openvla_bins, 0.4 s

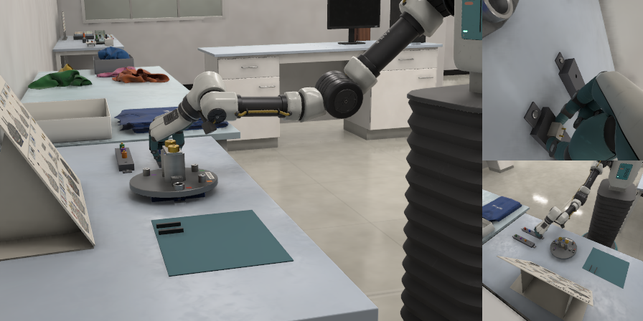R -192 -10 1592, -10 71 70, -97 8 -23, 8, tips 15 29 124, 16 62 126, 7 43 74, -9 41 66, -21 39 60. Base. Camera 407, -2 -97 -25

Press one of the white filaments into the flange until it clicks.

128 128 128 128 128 128 0 129 140 124 130 117 123 128 128 125 128 128 124 129 128 125 128 128 128
